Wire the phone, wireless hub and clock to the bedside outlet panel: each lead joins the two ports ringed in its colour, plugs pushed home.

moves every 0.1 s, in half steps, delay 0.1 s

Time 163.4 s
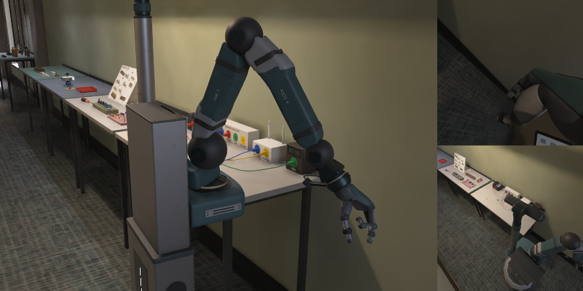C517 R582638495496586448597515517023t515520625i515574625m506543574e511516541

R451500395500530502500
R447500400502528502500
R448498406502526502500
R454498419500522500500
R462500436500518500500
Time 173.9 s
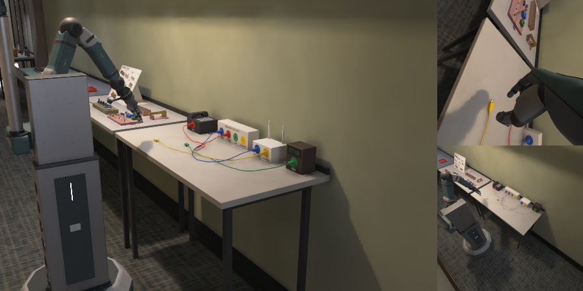C517 R392638831547587482507516598023t515520625i515574625m506543574e330518770

B500500500
B503500497
B509500489
B517500478
R500500502 B526499466
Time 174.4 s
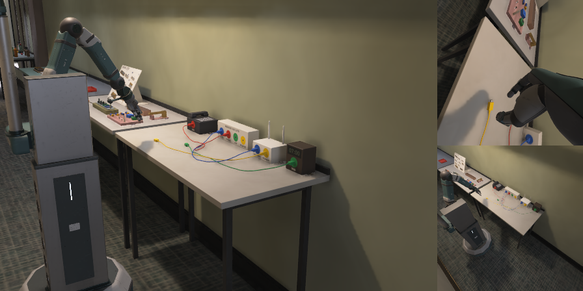C517 R393638831546587481509516598023t515520625i515574625m506543574e330518771

B534499456
B541498448
R500500500 B547497440
B553497434
R502502500 B558496430
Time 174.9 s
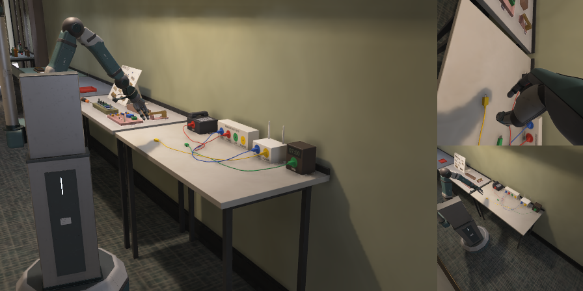C517 R401638834542587473527516595023t515520625i515574625m506543574e328518786

R502502500500500500500 B561496425
B562495423
B563495422
B562495423
B561495426
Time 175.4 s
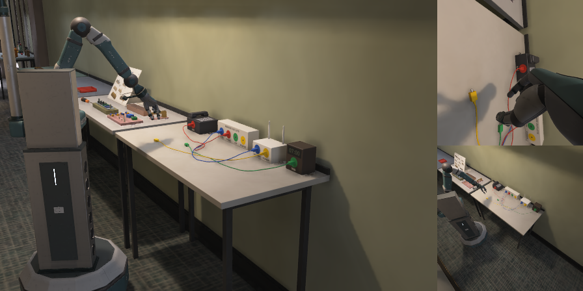C517 R414638836532586462554516583023t515520625i515574625m506543574e330518811

B558496430
B554496436
B548497441
R500500500 B542497449
B535498458
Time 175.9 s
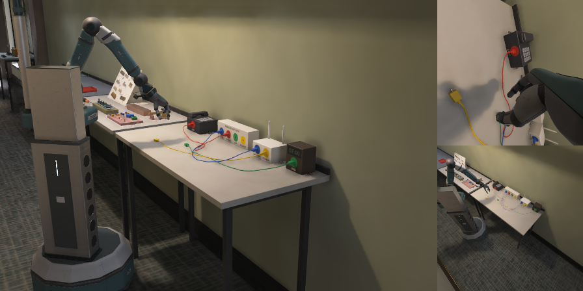C517 R425638835522586455573517566023t515520625i515574625m506543574e338518832

B528498468
B519499478
B510499489
R498498498
hold
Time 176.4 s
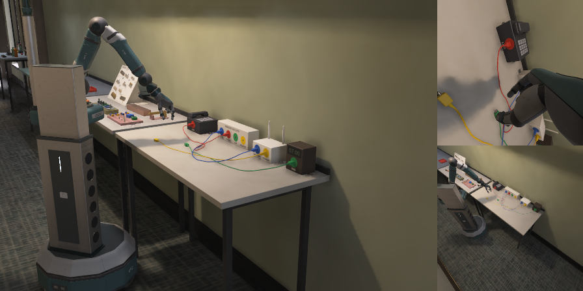C517 R430638835517587453579517560023t515520625i515574625m506543574e344518841

hold
hold
hold
hold
hold
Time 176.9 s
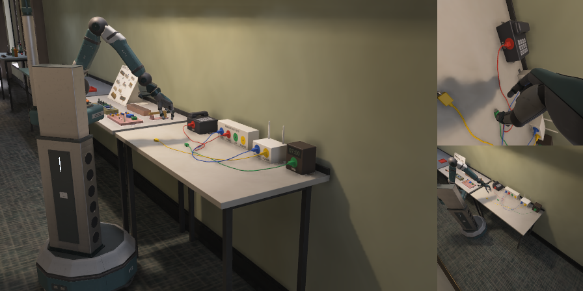C517 R430638835517587453579516559023t515520625i515574625m506543574e344518841

hold
R518512484500504500500
R538526467502510502500
R557540453504514501500
R564548446504516500500
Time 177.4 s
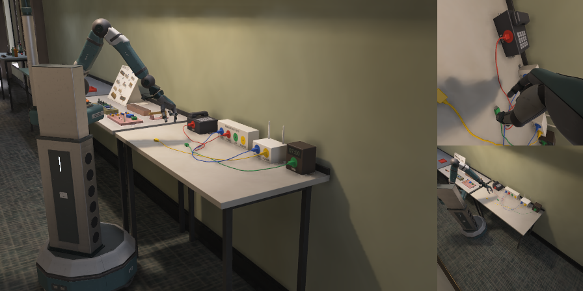C517 R435642830514587453582517555023t515520625i515574625m506543574e349521840

R562554444504516500500
R556556447502512500500
R547552458502510500500
R534542469502508500500
R518522484
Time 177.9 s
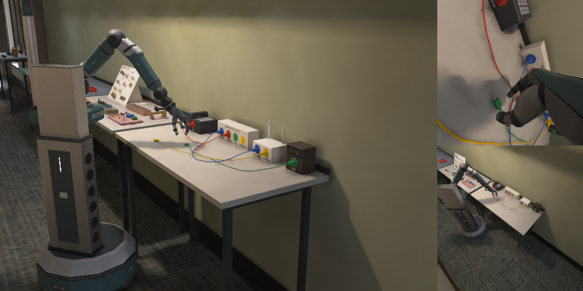C517 R450656817507589454588516545023t515520625i515574625m506543574e367534834

hold
hold
hold
R513514492500502500500t500505500i500495500
R525528487t501506499i501496499m500501499
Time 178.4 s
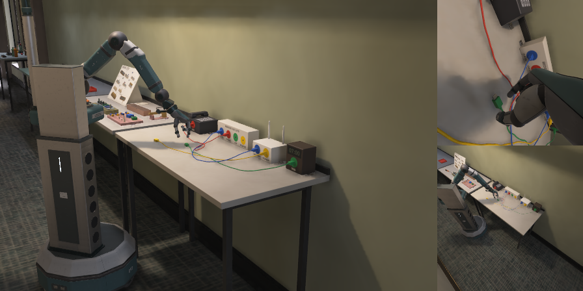C517 R452658815507589454588516544023t515520625i515574625m506543574e370536833

R521536487t500504500i500496500m500501500
R511534493t500504499i500497499
R506528497t499500500i500499500m500500501
R502522500t500503500i500498500m500500499
R500512500t500499500i500502500m500500501
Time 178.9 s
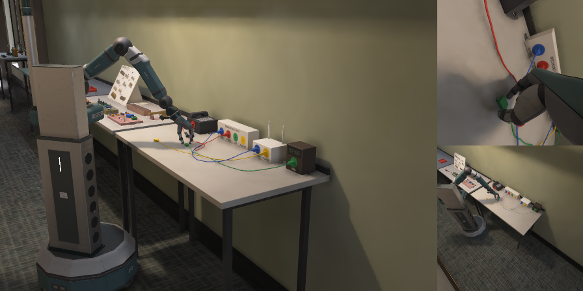C517 R456667813507589454589516544015t515526624i516569625m506544574e376543831

Rt501503500i500498500m500500499
R500502500t500504500i499497500m500500501
Ri500498500
Rt500504500i500497500
Rt500504500i500497500
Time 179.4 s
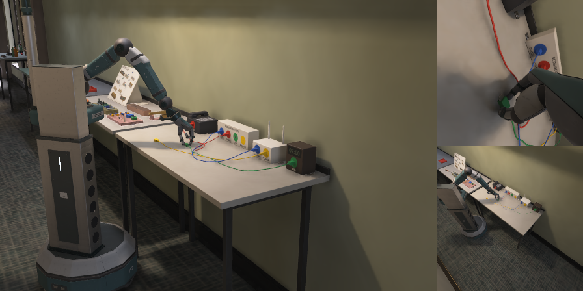C517 R456668813507589454589516544010t515530624i515567625m506543574e377544831

hold
Rt500504500i500497500
Rt500499500i501496500
Rt500500499i501500500
Rt500504499i501496499m500500498
Rt500506499i500497499m500500497
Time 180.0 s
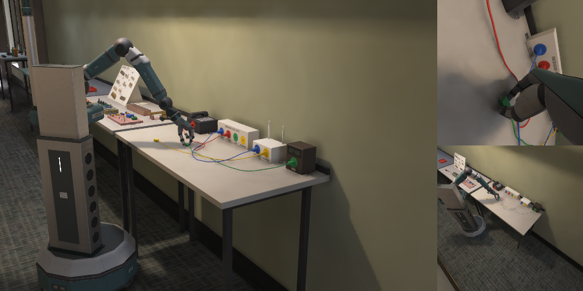C517 R456668813507589454589516544007t515532624i515564625m506544574e377544831

R500502500502502502500
R504500500511512505500m500500497
R510500499517524506500t501505499i501496499m500500497
R512500499519528508500t501504499i500497500m500500497
R512500499519530508500i500498500m500500497
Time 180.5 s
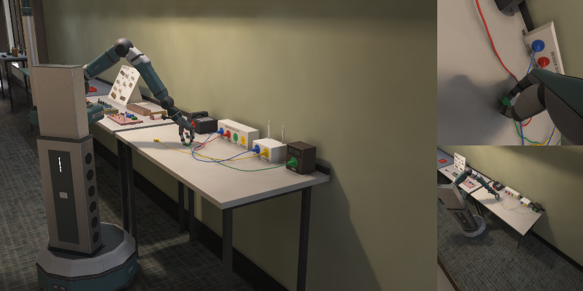C517 R456668813501592460592515536005t515534624i515563625m506544570e377545830

R512500497519530506500
R512500497519532504500
R509500495518532502500t501505498i500497499
R509500495518532502500m500500499
R509502495516532502500t501504499
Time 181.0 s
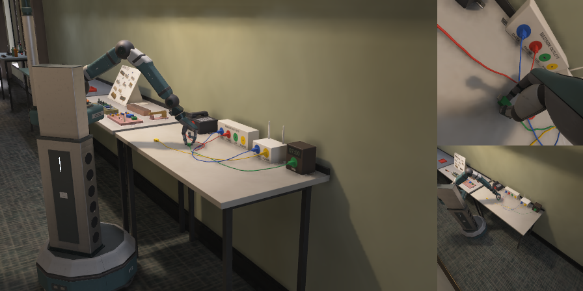C517 R459668813487597479598515511005t515534624i515563625m507544567e379547829

R509502495516532500500i500498499
R509500495516532498500t501503500m500500501
R509500495516532498500t501504499
R507502495516532496500
R507502493516532496500
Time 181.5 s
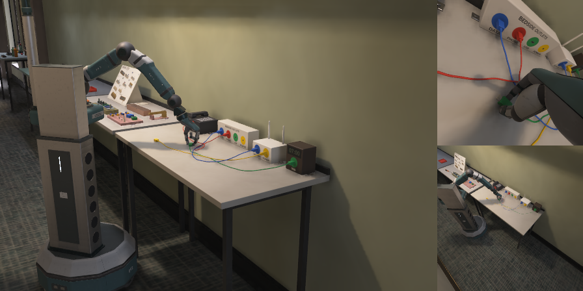C517 R461668813484599500597516484005t515533624i515564625m507544567e380549827

R507500491516532496500
R507500491515532494500
R505502493515532492500
R505502493515532492500
R505502491515532492500
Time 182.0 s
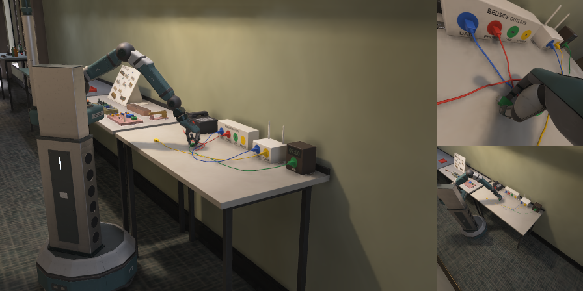C517 R463668812492598519589515457005t515534624i515564625m507544568e380550826

R503502492515530490500
R501502492515530488500
R501502492515530488500
R501502492515530488500
R501502492514530486500
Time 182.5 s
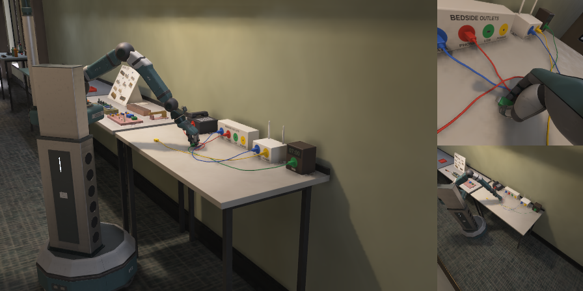C517 R465668810509594532574515434005t515534624i515564625m507544568e379550824

R501502492516530482500t501504499
R499504494516528482500t501505499i501496500
R497504494514526480500m500500499
R497504494513524478500
R497506494513524478500
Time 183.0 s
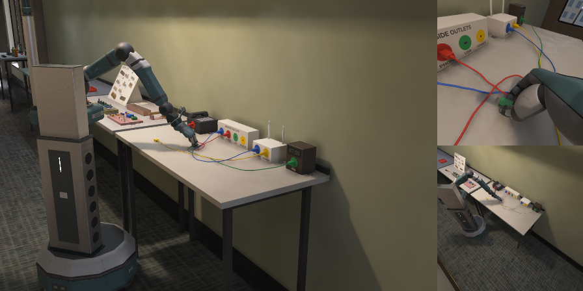C517 R466668808534585540556515419005t516534624i516564625m507544567e379550823

R497506494515522476500
R498506496515522474500
R498508496515520472500
R496510497513518472500
R496508497512516470500
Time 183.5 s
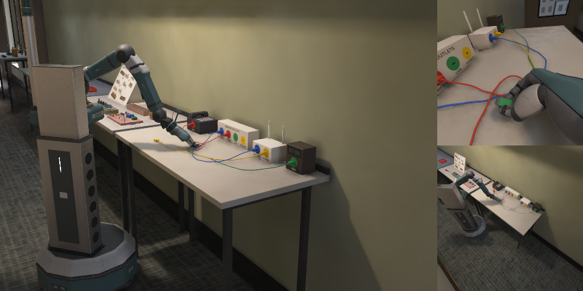C517 R466668807561568541542516411005t516534624i516563625m507544567e380552822

R496508499512514470500
R498508498512512470500
R498508498511510472500
R498508498507508477500
R498506500504504487500
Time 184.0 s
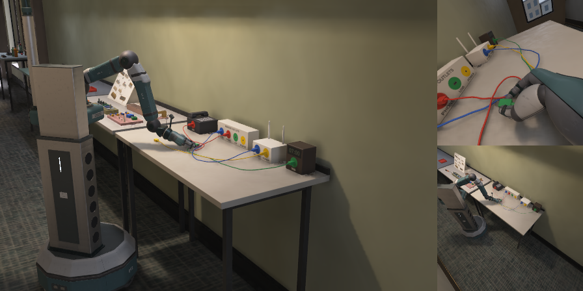C517 R466669806581544538535516408005t516533624i516563625m507544567e384560821

hold
hold
hold
Rt500510497i501491497
R502500500t500516495i501486495m500500499
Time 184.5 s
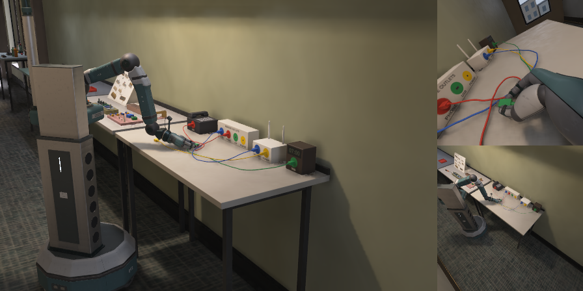C517 R466669806584538538534516407005t516533624i516563625m507544567e385563821

R506484499t501518494i502484494m500501498
R514462500498498502500i502485495
R530442498499498506500t501512496i502490497m500501498
R548436496499498510500t500507498i501494498m500500498
R573452491500496514500
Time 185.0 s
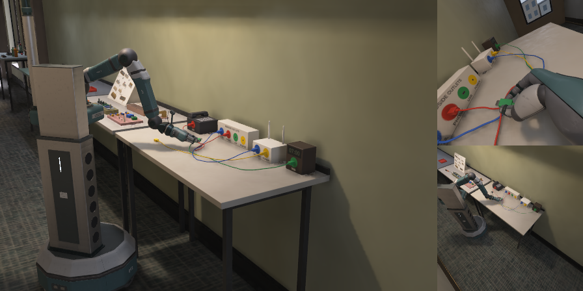C517 R471659806583541539535517408004t516535624i516563625m507545564e383557822

R593476486500496518500
R599502488498494518500t500509498i501491498
R598518492498494516500t501510497i502489497
R593520501500494514500t501512496i502487496
R586516509499494510500t501514495i502486495
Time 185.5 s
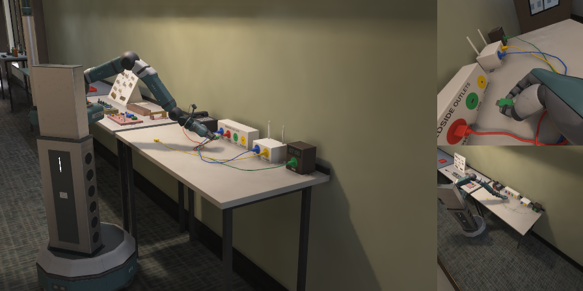C517 R496658804573553542536522410004t515535624i515563625m507545563e385561823

R566510516499494506500t501515495i502484495
R550506516498494502500t502516495i503484495
R536502514
R526502511500498500500t501514495i502485495
R513500506t500509497i501490497
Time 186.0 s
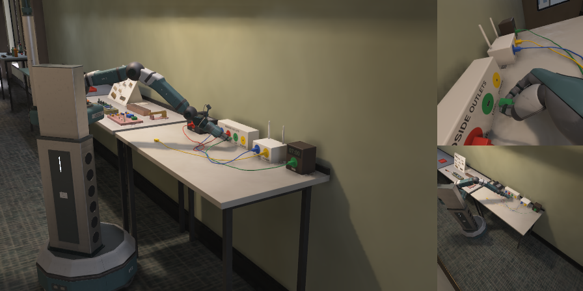C517 R511660808568557546540523411003t516536624i516563625m507545563e391574825

R504500503t500506498i501493498
hold
hold
R506498503492494503500
R513496508486488504500
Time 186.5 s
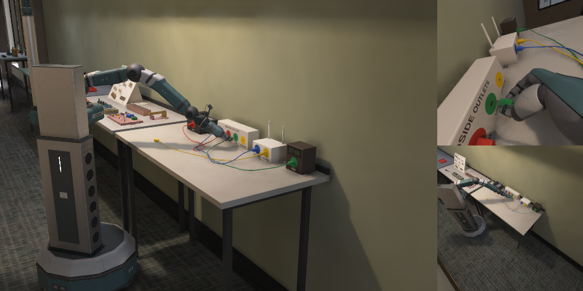C517 R512660809568557546541523412004t516535624i516563625m507545563e391576825

R513496508488490503500
R509498505
R506500503
R506500503
R502500504500500500500
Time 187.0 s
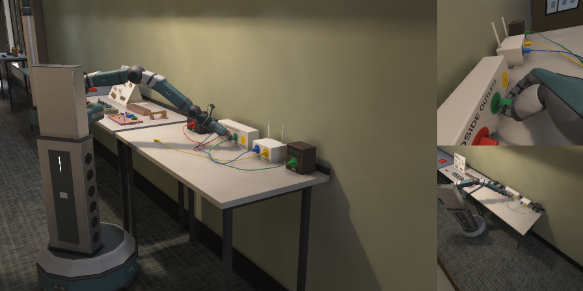C517 R515659811564562546545518413004t515535624i516563625m507545563e392579826

Rt501508498i501492498
Rt501509497i501490497
Rt501511497i501488497
hold
Rt502514495i503485495
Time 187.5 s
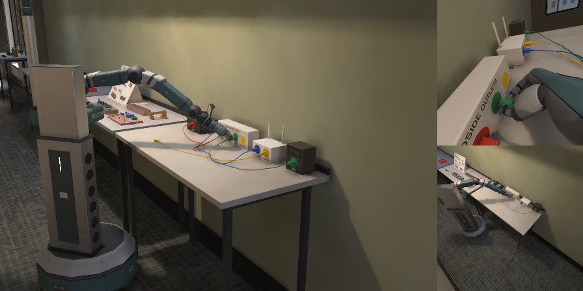C517 R515659811564562546546518413004t515535624i515563625m507545563e392579826

R502500502t502517494i503482494
R504498503t502515495i503484495
R505498507500498500500t502517494i503482494
R507498509t503520492i504479492
R509498511t503523490i504476490
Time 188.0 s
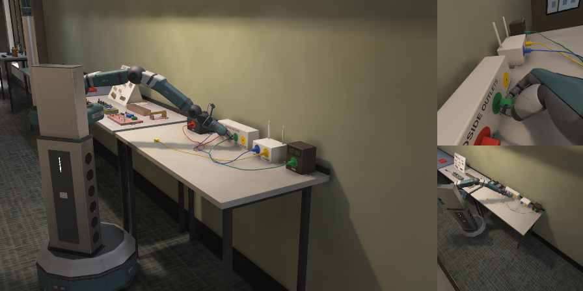C517 R515659811564562546546518413003t515536624i516563625m507545563e392579826

R512498513t504526488i504472488
R512498517t504529487i504469486
R510498519500498498500t506531485i505466483
R511498521
R513500523500496500500
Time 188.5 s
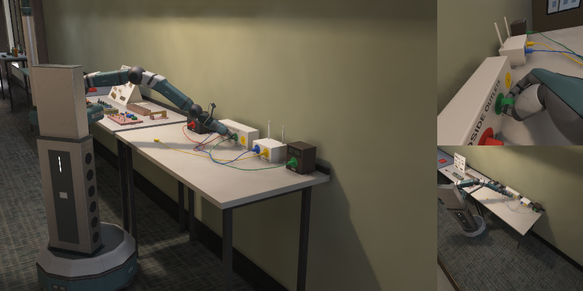C517 R516659812564561547546518413001t513538623i516564625m507545563e393580827

R513500525t508530485i506466484
hold
Rt507531485
hold
hold
R509502525
